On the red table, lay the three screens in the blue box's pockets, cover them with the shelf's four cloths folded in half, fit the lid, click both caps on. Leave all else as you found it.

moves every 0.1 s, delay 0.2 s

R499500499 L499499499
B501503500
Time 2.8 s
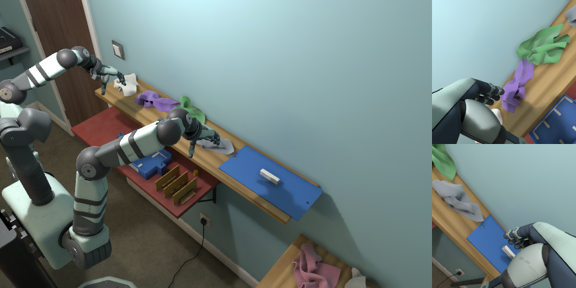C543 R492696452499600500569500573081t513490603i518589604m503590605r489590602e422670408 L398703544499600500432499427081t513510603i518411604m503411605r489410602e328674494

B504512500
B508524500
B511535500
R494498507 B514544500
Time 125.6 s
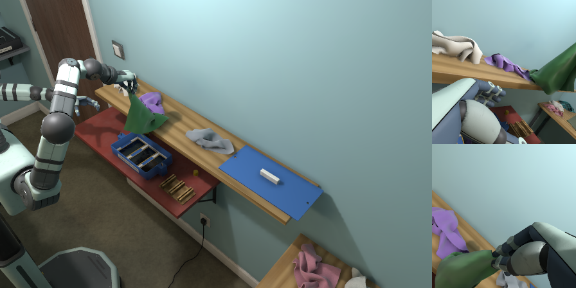C543 R418693528510598519571479568000t511536605i518542605m503543606r489539602e390664436 L357747562558522422419501441079t512506604i518415605m503415605r489415602e241725567

R479515503502496502500 L504507497497496498500
R480514503502496502500 L503506498497496498500
R482513502502497502500 L503505498497496498500
R485510501501497502500 L503505497498497499500
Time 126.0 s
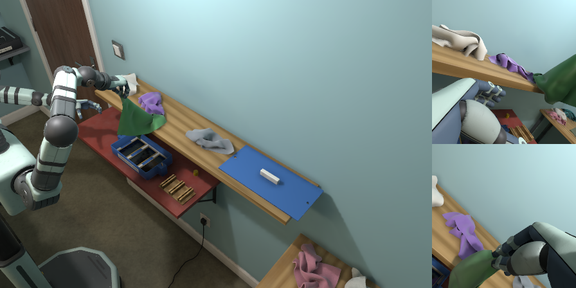C543 R409700530506597522567479571000t511536605i518542605m503543606r489539602e392665434 L359751562563516424423501436079t512506604i518415605m503415605r489415602e242726568

R488508501501498502500 L502504497499498499500
R491506500 L501502498499498499500
R494503499501499501500 L501501498
R497502499
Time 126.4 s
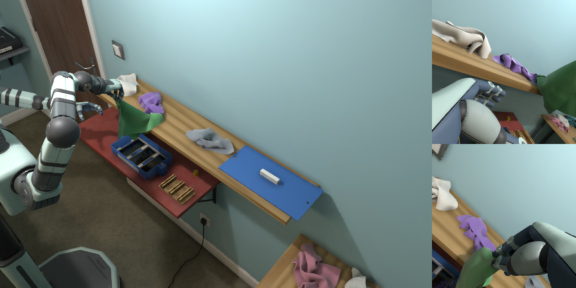C543 R403704531502597524565480573000t511536605i518542605m503543606r489539602e394666434 L360753562567513427426500433079t512506604i518415605m503415605r489415602e243727568

R499501498
R500500498
hold
hold
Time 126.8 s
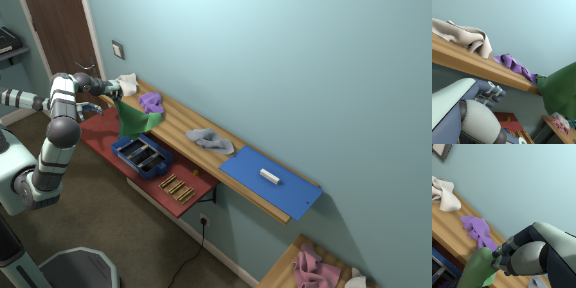C543 R401705532502597525565480573000t511536605i518542605m503543606r489539602e394666434 L360753562567512427427500432079t512506604i518415605m503415605r489415602e244727569

hold
hold
hold
hold
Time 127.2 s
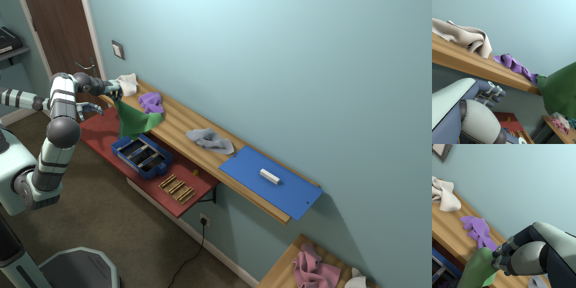C543 R401705532502597525565480573000t511536605i518542605m503543606r489539602e394666434 L360753562567512427427500432079t512506604i518415605m503415605r489415602e244727569

hold
hold
hold
hold
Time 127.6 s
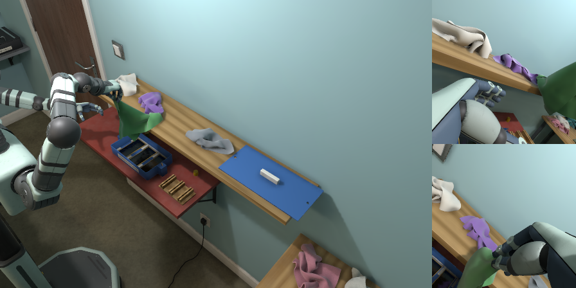C543 R401705532502597525565480573000t511536605i518542605m503543606r489539602e394666434 L360753562567512427427500432079t512506604i518415605m503415605r489415602e243727569

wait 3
R500499498
R499498497
R498496496
R496494495
R495492495
R494489494
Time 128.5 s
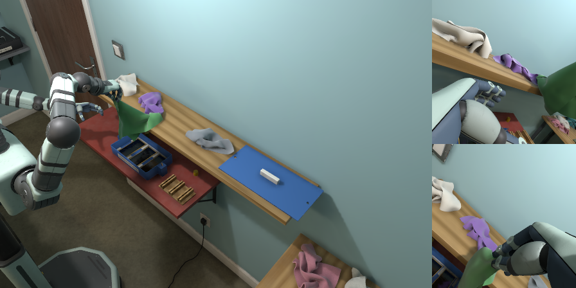C543 R401705531502597525565480573000t511536605i518542605m503543606r489539602e394666434 L360753562567512427427500432079t512506604i518415605m503415605r489415602e243727569

R492487492
R490488491
R489489491e496498498
R489493492
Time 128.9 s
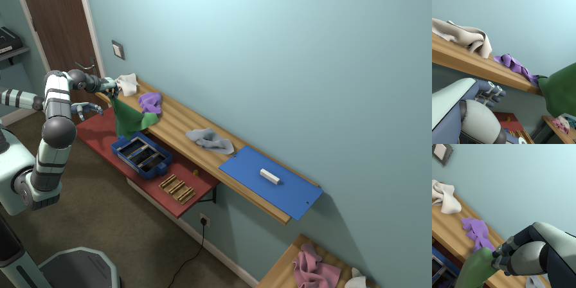C543 R398700529502597525565480573000t511536605i518542605m503543606r489539602e391665432 L360753562567512427427500432079t512506604i518415605m503415605r489415602e243727569

R489496493
R489500493499500500500
R489503494
R491505496
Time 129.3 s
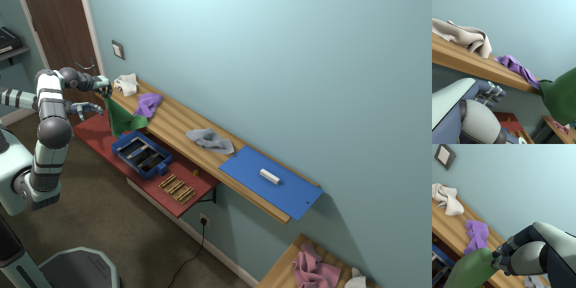C543 R394697526502597525565480573000t511536605i518542605m503543606r489539602e390664431 L360753562567512427427500432079t512506604i518415605m503415605r489415602e244727569

R493506496
R495505497
R497503498
R498501498
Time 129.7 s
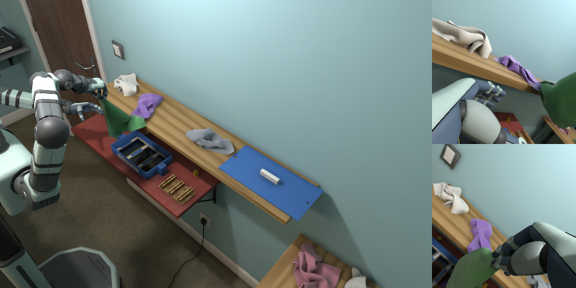C543 R389699525502597524565481573000t511536605i518542605m503543606r489539602e388663430 L360753562567512427427500432079t512506604i518415605m503415605r489415602e244727569

hold
hold
hold
hold
